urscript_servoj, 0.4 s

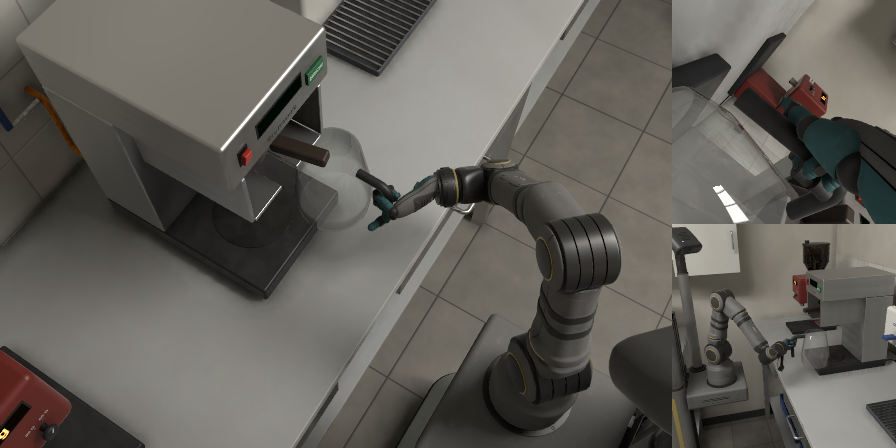R joints 41 6 -6 132 -87 -89 -43, 443 -100 174, 100 5 -5, -4 100 8, 0, tips 54 82 65, 19 34 49, 5 37 45. Torso joints 519. Camera 125 445 1238, 27 -38 -88, -84 -54 -2
servoj([0.7097, 0.1105, -0.1133, 2.3047, -1.5097, -1.5492, -0.7511])
rq_move(255)
set_thumb([0.054, 0.082, 0.065])
set_index([0.019, 0.034, 0.049])
set_middle([0.005, 0.037, 0.045])
set_torso([0.519])

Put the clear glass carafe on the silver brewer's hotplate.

servoj([0.5642, 0.2485, 0.0123, 2.1604, -1.3543, -1.4094, -0.7735])
set_thumb([0.054, 0.081, 0.067])
set_index([0.019, 0.036, 0.047])
set_middle([0.005, 0.041, 0.044])
